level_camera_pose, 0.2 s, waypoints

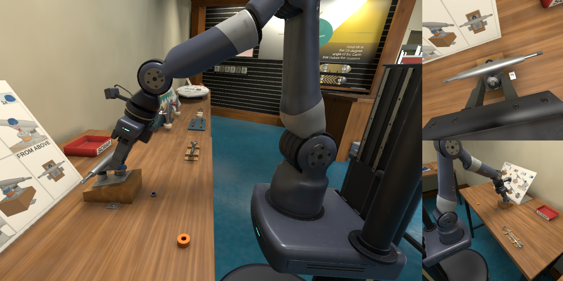R -211 224 459, -42 91 0, 0 0 100, 35. Base. Camera 323, 2 33 94, 100 -7 0
R447556365458591500500500600035 B500500500

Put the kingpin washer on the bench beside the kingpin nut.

R447557365458591500500500600000
